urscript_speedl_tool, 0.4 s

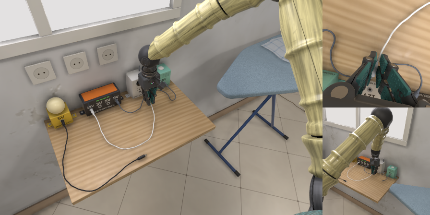R -18 699 699, 1 100 0, -85 1 -52, 10. Camera 752, 4 73 68, 100 -6 0

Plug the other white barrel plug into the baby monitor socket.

speedl(in_tool([-0.008, 0.000, 0.007, 0.00, -0.01, -0.03]), a=5)
rq_move(255)
